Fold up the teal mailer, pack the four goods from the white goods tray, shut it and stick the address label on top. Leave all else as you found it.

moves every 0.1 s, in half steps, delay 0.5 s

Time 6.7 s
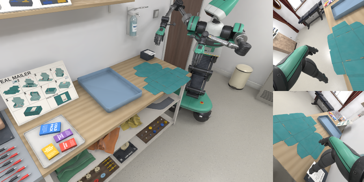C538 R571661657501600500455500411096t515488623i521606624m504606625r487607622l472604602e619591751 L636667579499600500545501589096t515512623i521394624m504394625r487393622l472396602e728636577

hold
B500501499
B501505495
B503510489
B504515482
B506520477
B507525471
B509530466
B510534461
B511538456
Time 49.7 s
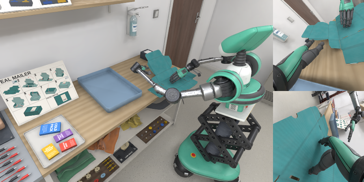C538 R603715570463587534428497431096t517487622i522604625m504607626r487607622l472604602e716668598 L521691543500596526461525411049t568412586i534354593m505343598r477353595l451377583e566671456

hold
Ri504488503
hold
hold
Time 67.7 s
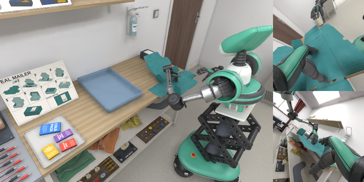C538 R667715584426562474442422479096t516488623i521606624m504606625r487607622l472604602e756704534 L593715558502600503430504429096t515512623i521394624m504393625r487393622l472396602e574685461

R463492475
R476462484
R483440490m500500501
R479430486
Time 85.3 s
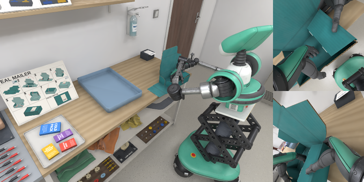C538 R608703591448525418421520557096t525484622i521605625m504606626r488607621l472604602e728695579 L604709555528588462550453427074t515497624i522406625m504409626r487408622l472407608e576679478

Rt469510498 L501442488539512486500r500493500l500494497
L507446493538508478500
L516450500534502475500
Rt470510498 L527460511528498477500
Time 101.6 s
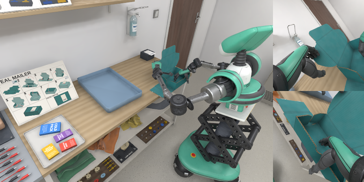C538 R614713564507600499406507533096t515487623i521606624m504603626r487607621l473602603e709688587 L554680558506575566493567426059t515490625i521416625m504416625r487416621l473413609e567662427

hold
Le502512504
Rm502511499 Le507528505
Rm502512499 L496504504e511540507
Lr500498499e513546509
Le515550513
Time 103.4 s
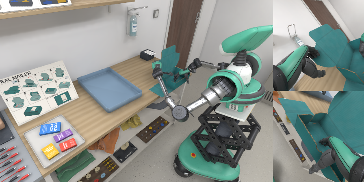C538 R614713564507600499406507533096t515488623i521606624m504607625r487607621l473602603e709688587 L554680558505574567493567426060t515490625i521416625m504416625r487414621l473413609e577689436

L529506409500486500500
Rm501494503 L527520407500498498500r500501499
Rm501491504 L521532408500510498500e561504422
Ri501500500m501489504 L511542404500520498500e578538450
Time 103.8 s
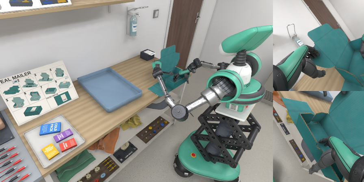C538 R614714564507600499406507533096t515488623i521606624m505616624r487607621l472603603e709688587 L555680559505575566495566425060t515490625i521416625m504416625r487415622l473413609e577688435

Rm500486504 L506548401500526498500
Rm500484505 L504548399500530500500
Rm500482505 L504550401500530500500t500498500i500503500m500503500r500504500l500504500
Rm500479505 L503554405502528498500t500492500i500505500m500505500r500505500l500506500
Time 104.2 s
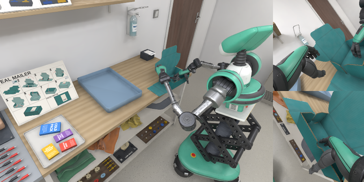C538 R614714564507600499406507533096t515488623i521606624m504620623r487607621l472603603e709688587 L560681540499574567501567426060t515490625i521416625m504416625r487415622l473413609e584683413

Rm501477504 L500562414506528495500t500496500i500505500m500505500r500505500
Rm501475504 L491576427514526495500t500496500i500505500m500505500r500505500l500505500
Ri500502499m501473504 L484588441519522492500t500497500i500505500m500505500r500504500
Ri500503499m500471504 L486596459519516492500e503526530
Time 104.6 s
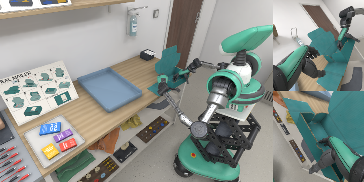C538 R613714564507600499406507532096t515488623i521605625m504618623r487607621l472603603e709688587 L563690520509574566489567426060t515490625i521416625m504416625r487415621l473413609e599691404

Rm500470504 L490598477515512492500t500497500i500502500m500501500e497522530
Rm500471503 L495596492t500492498i500504499m500502499e495522531
Rm501474503 L500586504t500499500i500501500m500501500e497520528
Ri500499500 L503552506i500499500m500500501e500510516
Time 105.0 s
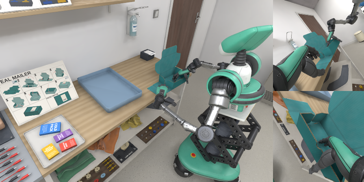C538 R613714564507600499406507532096t515488623i521604625m504617623r487607621l472603603e709688587 L564703501523571567477570433049t515485625i521421625m504421625r487421621l473420609e608696404

L500518504m500499500e499502506
Rm500484503 Lt500501500i500499500e498500500
Rm500485503 L500500500500500500500
Rm500486503
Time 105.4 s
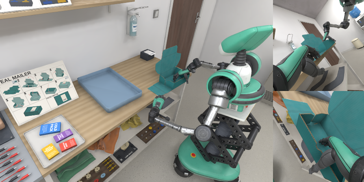C538 R613714564507600499406507532096t515488623i521607624m504605624r487607621l472603603e709688587 L562722496532562572475579444041t515481625i521425625m504425625r487424621l473422609e609701410

R510526497m500487503 L498500500
R513526491495496486500m500488504 L494500497
R515524486495492486500m500489504 L491500491
R516524482495488486500m501489504 L489500487
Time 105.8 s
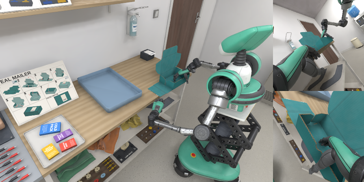C538 R613714564507600499406507532096t515488623i521605624m504601625r487607621l472603603e709688587 L562729496532562571475578443042t515482625i521425625m504425625r487424621l473422609e609703412

R514526481492488485500m503488503 L491502487
R512526483m504487503
R509526485
R507526489493496487500m506486502 L498500500
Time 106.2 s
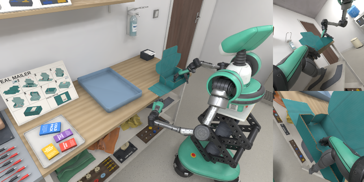C538 R613713564507600499405507532096t515488623i521606624m503602625r487607621l472603603e709688587 L562729496532562572475579443042t515482625i521425625m504425625r487424621l473422609e609703412

R507526489
Rm507486502
Rm507486502
Rm508486502 L500502498
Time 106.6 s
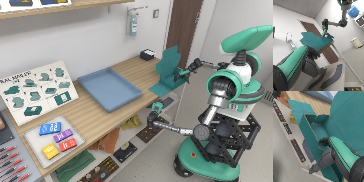C538 R614713562508600500404507527096t515488623i521606624m499606626r487607621l472603603e710688587 L560729494532562572475579444042t515482625i521425625m504425625r487424621l473422609e608702412

hold
Rm508488503
Rm508488503
Rm509488503
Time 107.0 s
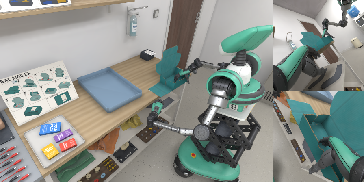C538 R614713562507600500404507527096t515488623i521606624m499606625r487607621l472603603e710688587 L560728493532562572475578443042t515482625i521425625m504425625r487424621l473422609e608702412

Rm508489503
Rm508489503 L500500504
Rm506491503 L512506525500502500500
L525510550500504500500
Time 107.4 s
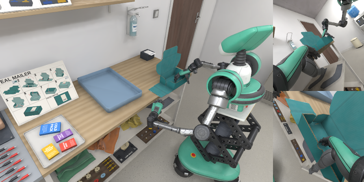C538 R614713562508600500404507527096t515488623i521606624m501605625r487607621l472603603e710688587 L560729493532562572475578443042t515482625i521425625m504425625r487424621l473422609e608702412

Rm504495502 L530500557500506500500
Rm502496502 L525484548
Rm501497502 L515458531500502500500e499494492
Rm500499502 L510436519e496488482
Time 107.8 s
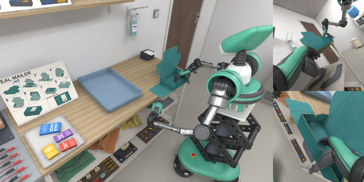C538 R615713561508600500404507527096t515488623i521606624m507602625r487607621l472603603e710688587 L560729493532562572475578443042t515482625i521425625m504425625r487424621l473422609e608702412

Rm500500502 L508422519e492488485
Rm501501502 L511420529502502498500e491492493
Rm501501502 L514426543504506498500
Rm501502502 L516432559508508497500r500499501
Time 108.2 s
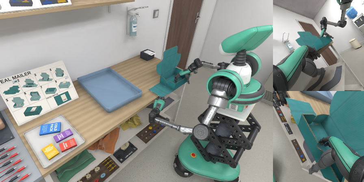C538 R615713561508600500404508526096t515488623i522606624m509601626r487607621l472603603e710688587 L566728503534562570473578444042t515482625i521425625m504425625r487424621l473422609e609705415

Rm500503502 L519446572510514495500
Rm500503502 L520460582511520491500m499498501
Rm499503502 L519472587507524493500r500501500
Rm499504502 L515480589504528496500
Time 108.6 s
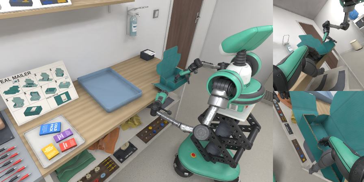C538 R615713561508600499404508525096t515488623i521606624m507602625r487607621l472603603e710688587 L568713507535562570473579445042t515482625i521425625m504425625r487425621l473422609e608702412

Rm498505501 L513486587500524500500
L514492581494520505500
Rm498506501 L515496567487512513500
L513498555480506518500i500498501e463476530
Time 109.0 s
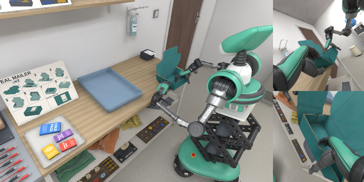C538 R615713561508600499404508525096t515488623i521606624m507603626r487607621l472603603e710688587 L573701521544556570470583453041t515482625i521425625m504426625r487423622l473422609e601704421

Rm498507501 L512500543474502525500
L511504535469500529500i500496501
Rm499508500 L507508527467498533500i500496500
Rm499508500 L504510524465498534500
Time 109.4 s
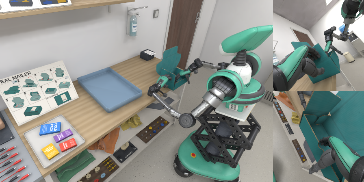C538 R615713560508600499403508525096t515488623i521606624m505603626r487607621l472603603e710688587 L577697538556556561462583459041t515482625i521426625m504424626r487424622l473422609e592704439

Rm499508500 L500514522465500534500i500500499
Rm498508500 L498518520465500534500t500497500i500503500m500502500r500503500l500503500
Rm498509500 L496522518467500531500t500495500i500505500m500505500r500506500l500505500
L496526518467500531500t500495500m500500501l500505500
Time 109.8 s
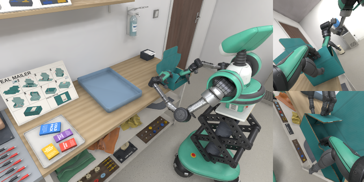C538 R615713560508600499403508525096t515488623i521606624m504604626r487607621l472603603e710688587 L580697546548574548448568448041t515482625i521425626m504425625r487424622l473422609e584698444

L496536520467500531500t500495500i500505500m500499500r500506500l500505500
Rm498509499 L494544519469500529500t500496500i500499500r500503500l500505500
Rm498510499 L491540513476500522500t500496500i500499500r500501500l500505500
L488528503485500514500t500497499i500502500m500501500r500502499l500501500
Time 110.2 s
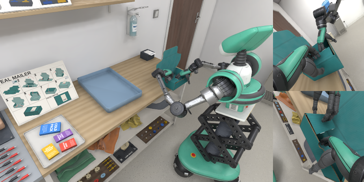C538 R615713560508600499403508525096t515488623i521606624m504605626r487607621l472603603e710688587 L580700549527592528435539434042t515481625i521424625m504424625r487425622l473423609e577691449

L490514499t500494498i500505499m500503499
L489508495i500505499r500502500
L489506495t500496499i500504499m500502500r500501500
Rm498511499 L489504495t500497500
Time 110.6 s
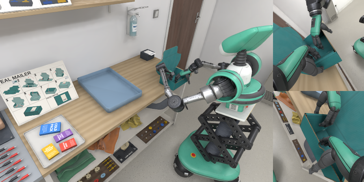C538 R615713560508600499403508524096t515488623i521606624m504605626r487607621l472603603e710688587 L580706552506600506430508429034t515475625i521429625m504424625r487431622l473429609e574685457

L490504497t500496499i500505499m500501500
Lt500496499i500506499m500502500l500501500
Rm497509500 Lt500495499i500508499m500503500
R496502502500500500500 L496502502t500495499
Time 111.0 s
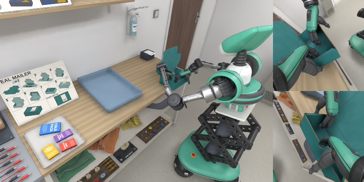C538 R615713560508600499403508524096t515488623i521606624m504605625r487607621l472603603e710688587 L578709551499600500430499429026t516470623i521430625m504427624r487431621l473431609e573684458

Lt500494498i499509498m500503499l500501500
Rm499503500 Lt501491497i499509498m500503499l500502500
Rm502493501 Lt501489496r500502500
Rm502492501 Lt501488496i500509498
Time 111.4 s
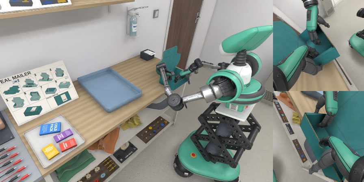C538 R615713560508600499403508524096t515488623i521606624m504607624r487607621l472603603e710688587 L577709551499600500430500429023t516466622i521429625m504427625r487429622l473431609e573684458

R502504500498500496500m502491501 L500502498500502500500t501487496i500510498
R504510500495502488500m501492501 L496502496498504500500t501486496m500503500r501503499
R506518497494504484500m501492501 L491504495498508502500t501485495i500511497m500503499
R506520497495502486500m501490502 L491504495496510504500t501485495i499513497m500504499
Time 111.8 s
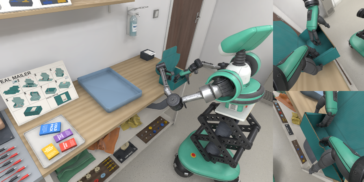C538 R615714560507600499403506524096t515488623i521606624m502615625r487607621l472603603e710688587 L577709551500600500430500429021t516467623i521431625m504430625r487431622l472432609e573684458

Rm500488503 L491504495496510504500t501484494i499515496m500506498l500501500
Rm500486504 L491504495494510505500
Rm500484504 L489504493494510505500t501484493i500518495
Rm500483504 L489504493494510505500t500483493i500519495m501507498
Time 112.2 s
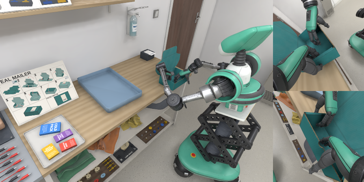C538 R615713560509600498403509525096t515488623i521606624m504612624r487607621l472603603e709688587 L576709551499600500429499430020t516465623i521431625m504430625r487431622l472433609e573684458

Rm499482504 L489504491496508504500
R508520499497502488500m499480505 Lt499482492i500521494m501508498
Rm498479505 Lt499481492i500522494r500503500
Rm498478505 Lt499480491
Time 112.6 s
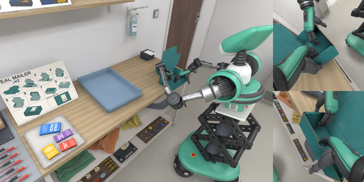C538 R615713560510599497404510525096t515488623i521606624m504613623r487607621l472603603e709688587 L576709550497600498424497435019t517463622i520429625m504429625r488431621l472434609e573683460

R506520501m498476505
Rm498475504
Rm497474504
hold
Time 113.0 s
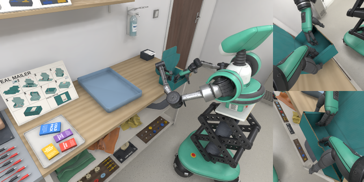C538 R615713560510599497404510525096t515488623i521606624m506613623r487607621l472603603e709688587 L575709550495600497421495439018t518463622i520429625m504429625r488432621l472434609e572682461

Rm498479503 L489504495498500498500
Rm499482503 L489502493505500491500
Rm500486502 L487500493511500485500
Rm500490502 L487498493514500483500t498481492i500522494r500504499
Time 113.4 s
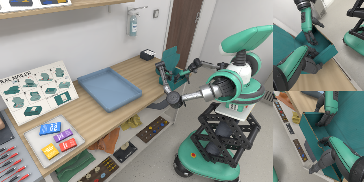C538 R615713560509600498404510525096t515488623i521606624m505609625r487607621l472603603e709688587 L575709550495600498421495439018t518462622i521429625m504430625r488432622l472434609e572682461

Rm500493502 L489494495516500480500
Rm500495502 L491492495516500480500t497483492i499522493m500508497r500504499l500501500
Rm500497502 L492490497516500480500m500507498l500503500
Rm500499502 L494488499514500483500t498485493i499519494r500502500
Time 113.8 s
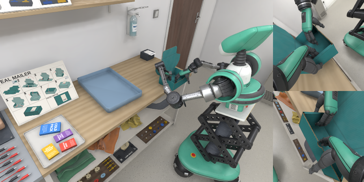C538 R615713560509600498404510525096t515488623i521606624m503598626r487607621l472603603e708688587 L575709549499600499421498439017t518462622i521429626m504430625r488432622l472434609e573683460

Rm501500502 L494486501511500487500t499485493r500502500
Rm501502502 L496486500509500489500m500504499l500502500
Rm501503502 L496486502t500483492i499518493m500505499r500502500l500502500
Rm500504502
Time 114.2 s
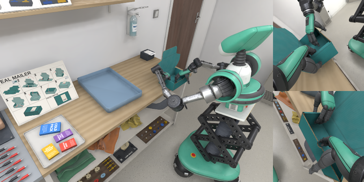C538 R614713560510599498404510526096t515488623i521606624m503597626r487607621l472603603e708688587 L574709548512599509422515439007t517457621i521435625m504435624r488436621l472434609e574686456

Rm500506502 L498488502500502502500i499518493r500502499
Rm501507502 L498492504491502513500t500482492i500519493r500503499l501502500
Rm501508501 L500492504484500522500
R506524499m501509501 L503494506480500526500
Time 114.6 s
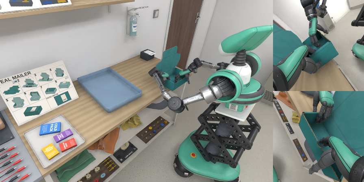C538 R615713560510599498404510526096t515488623i521606624m504598626r487607621l472603603e708688587 L574709548522596517424527441004t515456621i521437625m504437624r488438621l472437609e575688455

Rm501510500 L503500506480500526500t500480491i498519493m500505499r500501500l500502500
Rm500511500 L503504506480500526500
Rm500511500 L502506504482500524500
Rm501512499 Lt500479490r500502500l500502500
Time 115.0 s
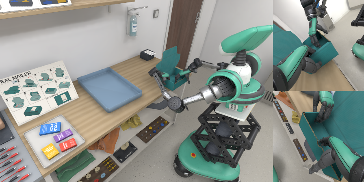C538 R615713560510599498404510526096t515488623i521606624m504600626r487607621l472603603e709688587 L574709548519597514423524441004t515457621i521438625m504438624r487439621l472438609e575687456

Rm501512499
Rm501513499
Rm501514499
R496514500495502488500 L496506500498502500500t500482492i500516494m500501499r500502500l500499500
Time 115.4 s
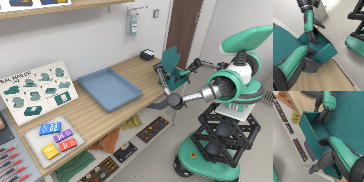C538 R616713560510599498404510526096t515488623i521606624m504602626r487607621l472603603e709688587 L574709549500600501421501439004t515458622i521438625m504439624r487440621l473440609e573683459

R486488499495510488500m501515498 Lt500485494i500514495r500501500
R474460497495516490500m501515498 Lt499488495i500512496m500499500
R469434487497518494500m500502499 L498506500t499489496
R472422477498516496500m499492501 Lt498490496i499511497m500499501
R474418464497514494500m499490501e420462500 L500506500t498491497i499510497
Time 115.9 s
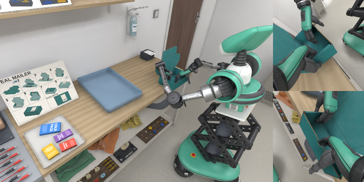C538 R616713560510599498404510526096t515488623i521606624m504603626r487607621l472603603e709688587 L575709549494600497421494439004t515458622i521439625m504440624r487441621l473442609e572682461

R474424456497512494500e422440508 Lt499490496m500502499
R467438451496512496500m500497500e428430507 Lt499490496i499509497m500502499
R461458446494512497500e434434500 Lt499491496
R454480440492512497500e437442492 Lt499491497
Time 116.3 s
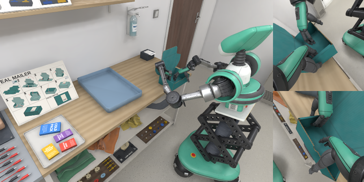C538 R612706559514599494408515535096t515488623i521606624m505617624r487607621l472603603e699687587 L574709549494600496421493439005t516459623i522439625m504439624r487441621l473441609e572682461

R450498439490512499500e444450485
R450508443490510499500e452454485 Lm501500500
R459514452492508501500e465460487
R473524472m503507499e483476496 Li500508497
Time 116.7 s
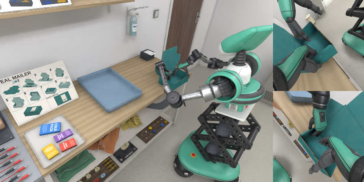C538 R606691550516598491412519543096t515488623i521606624m504607625r487607621l472603603e683676587 L574709549494600496421493439005t515460623i521439625m504439624r487441621l473441609e572682461

R489530493m502507498e500496502
R498530500m502506498r501503499
R500534502m502506498r501503499
R500532502r500503499
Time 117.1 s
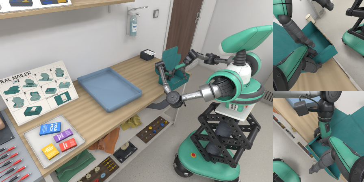C538 R597688538517597484416523550096t515488623i521606624m501600626r487607621l472603603e671665585 L574709549494600496421493439005t515460623i521440625m504439624r487441621l473441609e572682461

R502528502m500504499
R502526504i499499501m500504499
hold
Lt501489496i500506499m499501500
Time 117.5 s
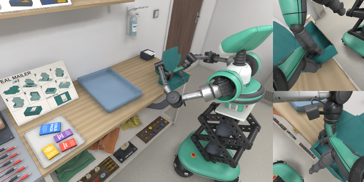C538 R594693533516597483417522551096t515488623i521606624m505605626r487605622l472603603e669662584 L574709549495600495421493439005t515460623i521440625m505439624r487441621l473441609e572682462

R501524506m500503500
Rr501501500
Ri499498501m500502500
hold
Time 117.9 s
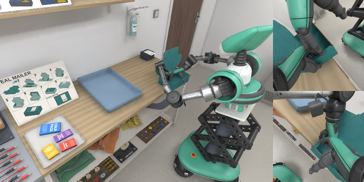C538 R594695533513598484416519551096t515488623i522607623m505607625r487607621l472603603e670663585 L574709549495600495421493439006t514461623i521440625m505439624r487441621l473441609e572682462

Ri499497501
R501524506 Lt503484493i499509497m500502499l500501500
R501528506 Lt504474487i499514494m500504498r500502499
R501530506 Li499515494
R501534506 Lt504474487i499516494m501505498l500501500
R501528506493500487500 L502502500
R496508504493504487500r500501500
R492488505e485486495 L502502500500500500500m500504499
